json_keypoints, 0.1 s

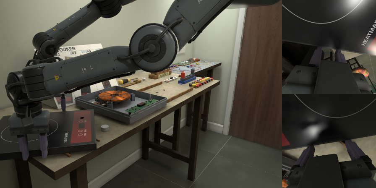R 598 -240 826, 0 -1 -100, 100 7 0, 94. L 574 77 827, 0 1 -100, -100 -7 0, 40. Base. Camera 362 690 1195, -15 -94 -30, -99 15 2
{"right": {"points": [598.4, -239.5, 946.0, 541.3, -244.7, 826.2, 655.0, -236.3, 825.8]}, "left": {"points": [574.0, 75.7, 947.0, 543.7, 74.5, 827.1, 603.7, 78.8, 827.0]}, "base": [0.0, 0.0, 0.000]}

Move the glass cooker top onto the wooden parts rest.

{"right": {"points": [598.8, -242.6, 952.1, 541.5, -246.7, 832.3, 655.2, -238.5, 831.9]}, "left": {"points": [573.5, 79.9, 954.0, 543.6, 78.0, 834.0, 603.5, 82.4, 834.0]}, "base": [-0.2, -0.1, 0.000]}
